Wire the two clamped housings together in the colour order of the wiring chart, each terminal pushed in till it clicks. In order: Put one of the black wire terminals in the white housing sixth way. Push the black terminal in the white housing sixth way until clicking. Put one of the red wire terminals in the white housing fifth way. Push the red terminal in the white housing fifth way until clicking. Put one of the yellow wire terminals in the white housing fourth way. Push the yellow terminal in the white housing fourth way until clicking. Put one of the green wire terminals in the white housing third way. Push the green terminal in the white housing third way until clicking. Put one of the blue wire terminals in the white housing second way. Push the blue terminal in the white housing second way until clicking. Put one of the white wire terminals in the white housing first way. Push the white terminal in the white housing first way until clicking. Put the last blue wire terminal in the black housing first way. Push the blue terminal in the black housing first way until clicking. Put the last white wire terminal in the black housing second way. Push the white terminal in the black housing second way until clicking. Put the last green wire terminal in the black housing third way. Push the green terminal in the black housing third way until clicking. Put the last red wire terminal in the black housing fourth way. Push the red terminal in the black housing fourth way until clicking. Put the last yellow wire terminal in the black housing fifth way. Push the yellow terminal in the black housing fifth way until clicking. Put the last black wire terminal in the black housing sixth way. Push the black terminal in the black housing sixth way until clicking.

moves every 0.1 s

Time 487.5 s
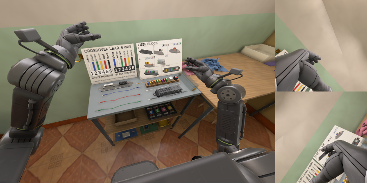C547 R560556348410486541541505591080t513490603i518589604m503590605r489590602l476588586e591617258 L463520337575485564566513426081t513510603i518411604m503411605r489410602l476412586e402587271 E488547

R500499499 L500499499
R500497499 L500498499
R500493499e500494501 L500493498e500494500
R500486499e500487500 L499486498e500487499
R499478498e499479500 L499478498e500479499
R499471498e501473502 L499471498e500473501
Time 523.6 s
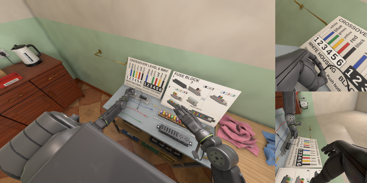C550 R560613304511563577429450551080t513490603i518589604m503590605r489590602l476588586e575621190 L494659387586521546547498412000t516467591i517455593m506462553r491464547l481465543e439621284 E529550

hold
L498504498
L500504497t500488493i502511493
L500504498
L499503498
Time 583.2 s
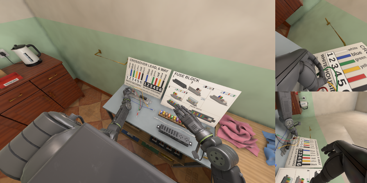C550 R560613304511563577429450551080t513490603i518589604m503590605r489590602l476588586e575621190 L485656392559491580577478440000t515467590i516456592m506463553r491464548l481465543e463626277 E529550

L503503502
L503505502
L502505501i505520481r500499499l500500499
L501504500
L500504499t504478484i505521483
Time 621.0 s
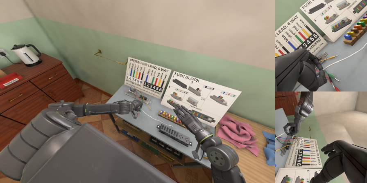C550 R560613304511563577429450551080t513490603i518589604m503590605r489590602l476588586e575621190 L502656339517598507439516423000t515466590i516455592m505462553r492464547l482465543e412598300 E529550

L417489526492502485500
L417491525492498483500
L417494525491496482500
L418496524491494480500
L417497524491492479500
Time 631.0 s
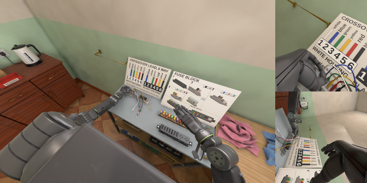C550 R560613304511563577429450551080t513490603i518589604m503590605r489590602l476588586e575621190 L483660393588528538539500408000t515468592i516454593m505463556r492465549l482466545e430614294 E529550

L500497499m500500503r500501503l500501502
L500494499i500503498
L500492499m500500502l500500502
L501490499r500500501
L502489500l500500501
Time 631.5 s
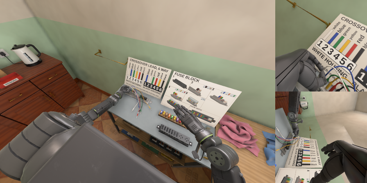C550 R560613304511563577429451551080t513490603i518589604m503590605r489590602l476588586e575621190 L483659392588528538539500408000t514468592i515454593m505463559r492466552l482467548e429614293 E529550

Lm500500501r500500501
hold
Lt500498499
hold
Lm500500501
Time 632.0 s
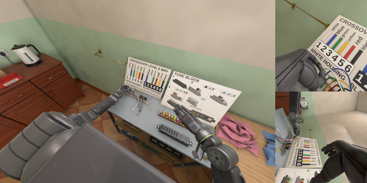C550 R560613304511563577429451551080t513490603i518589604m503590605r489590602l476588586e575621190 L483657393588528538539500408000t514467591i516455592m506464560r492466553l482467548e429614293 E529550

hold
Lt501496498i501504498
Lt501493496i501507496m500500498r500500498l500500498
Lm500500497
Lt501495497i501505497r500500498
L500500498m500500497r500500498l501499498
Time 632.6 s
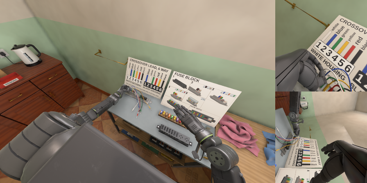C550 R560613304511563577429451551080t513490603i518589604m503590605r489590602l476588586e575621190 L483657393588528538539500408000t514467591i516456592m506464558r492466551l482467546e429614293 E529550

L500501498
L499504498m500499498r500499499l500499499
L499506498
L499508498
L499509498m500500501
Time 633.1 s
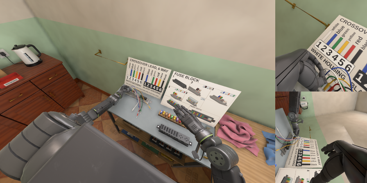C550 R560613304511563577429450551080t513490603i518589604m503590605r489590602l476588586e575621191 L483658393588527538539501408000t514467591i516456591m506463555r492465550l482466545e429614294 E529550

L498510499l500500501
L498510499
L498510499m500500501r500500501
Li501505498l501501501
Lm500500502
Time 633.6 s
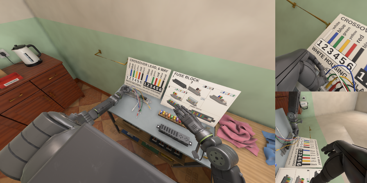C550 R560613304511563577429450551080t513490603i518589604m503590605r489590602l476588586e575621191 L483660393588527538539501408000t516467590i516456592m506463557r492465551l482466546e430614295 E529550

Lr500501501
L499504498
hold
hold
L499505499
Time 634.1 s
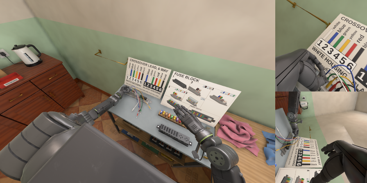C550 R560613304511563577429450551080t513490603i518589604m503590605r489590602l476588586e575621191 L483660393588527538539501408000t516467590i516456592m506463558r492466552l482467547e430614295 E529550

L499507499
hold
hold
L498503499
L499500499
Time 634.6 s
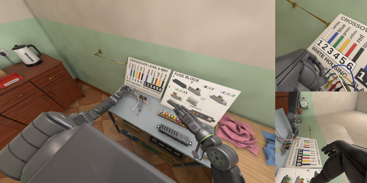C550 R560613304511563577429450551080t513490603i518589604m503590605r489590602l476588586e575621191 L483660393588527538539501408000t516467590i516456592m506463558r492466552l482467547e431614295 E529550

L499498499
L499497499
L499496499
L499495499
Lt500494497i501505497
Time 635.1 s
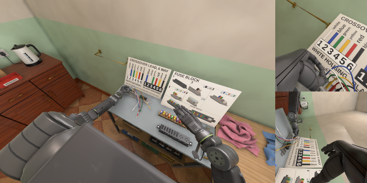C550 R560613304511563577429451551080t513490603i518589604m503590605r489590602l476588586e575621190 L483659392588528538539500408000t516466591i516456592m506463558r492466552l482467547e430614293 E529550

Li501506496m500500498r499499498l500499499
Lt500493496i501507496l500500498
Li501507495m500500497r500500498
Lt500492495i502508495r500499498l500499498
Lt500491495m500500498l500499499
Lt500492495i501507495m500500499r500499500
Lt500498497i501501497m500500502r500501502l500500501
Lt499505499i499494499m499500504r500501504l501501505
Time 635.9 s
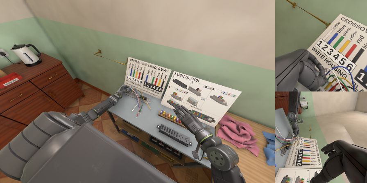C550 R560613304511563577429451551080t513490603i518589604m503590605r489590602l476588586e575621190 L483659392588528538539500408000t515466591i516456592m506463555r492465549l482465544e429614293 E529550

Lt499507500i499492500r500501505l500501504
Lt500508501i499492501m500500502r500501504l500501502
Lt500505501m500500502l500500501
Lt500502500r500500502l500500501
Lm500500504
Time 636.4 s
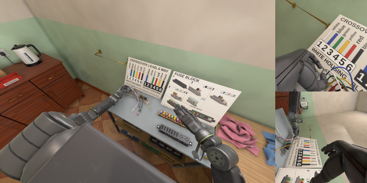C550 R560613304511563577429451551080t513490603i518589604m503590605r489590602l476588586e575621190 L483658393588528538539500408006t515474591i515447592m505463559r492466555l482467548e429614293 E529550

L497499498500501500500m500500502r500500501l500500501
L493497496500503500500m500500502
L486494495500505501500
L481490493499508502500
L476483492499511506500
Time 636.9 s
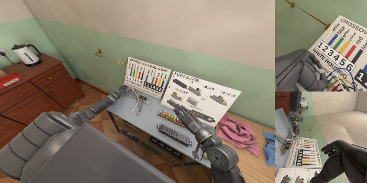C550 R560613304511563577429450551080t513490603i518589604m503590605r489590602l476588586e575621190 L480657391590528534535500406006t515474590i515447592m505463562r492466556l482467549e424611294 E529550

L472474491498515511500
L472466487501515517500
L479458481505513523500
L490454475510509527500
L500452472514505529500
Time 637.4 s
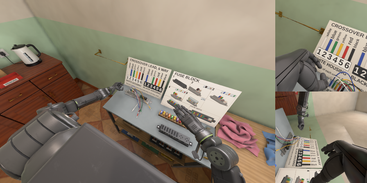C550 R560613304511563577429451551080t513490603i518589604m503590605r489590602l476588586e575621190 L470645386585548520518509402006t515474590i515447592m505463562r492466556l482467549e406595295 E529550

L506452471518502530500e479499464
L509453471520500529500
L510454472521498528500
L510457472522497528500
L511460471522496528500
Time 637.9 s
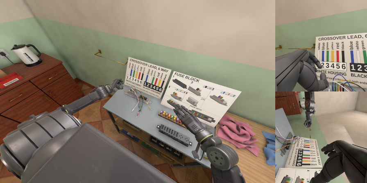C550 R560613304511563577429451551080t513490603i518589604m503590605r489590602l476588586e575621190 L473629375561571535508538408006t515474590i515447592m505463562r492466556l482467549e400596282 E529550

L511464470522496528500
L513470468522496527500e507516479
L514480466522496527500
L514493465521497526500
L513507466518497523500
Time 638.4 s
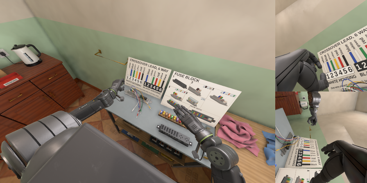C550 R560613304511563577429451551080t513490603i518589604m503590605r489590602l476588586e575621190 L477619364530575559492564423006t515474590i515447592m505463562r492466556l482467549e403603273 E529550

L511513472514498517500
L507511482508499510500
L504506491504500505500
hold
hold
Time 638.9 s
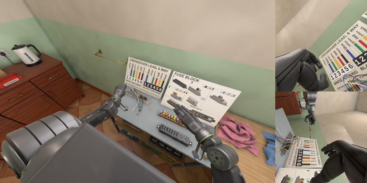C550 R560613304511563577429450551080t513490603i518589604m503590605r489590602l476588586e575621190 L480622357517571569483571431006t515474590i515447592m505463562r492466556l482467549e408609265 E529550

hold
hold
B500503500
B500510500
B500517500
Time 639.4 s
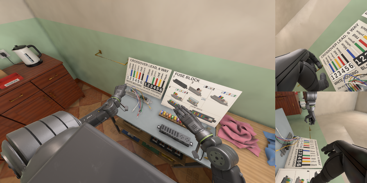C550 R560613304510563577430450550080t513490603i518589604m503590605r489590602l476588586e575621191 L479622357517571569483571431006t515474590i515447592m505463562r492466556l482467549e408609265 E529550

B500524500
B500531500
B500537500
B500543501
B500548501
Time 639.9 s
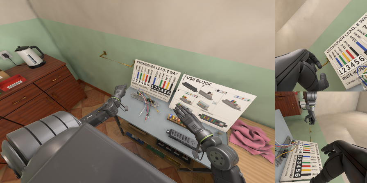C550 R560613304511563577429450551080t513490603i518589604m503590605r489590602l476588586e577621189 L479622357517571569483571431006t515474590i515447592m505463562r492466556l482467549e410609264 E529550

B500553501
B500558500
B500562500
B500565500
B500568501
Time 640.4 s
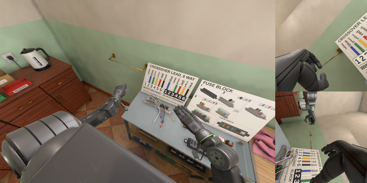C550 R560613304511563577429450551080t513490603i518589604m503590605r489590602l476588586e578621189 L480622357517571569483571431006t515474590i515447592m505463562r492466556l482467549e411609263 E529550

B500570501
B500570501
B500570501
B500570501
B500569500
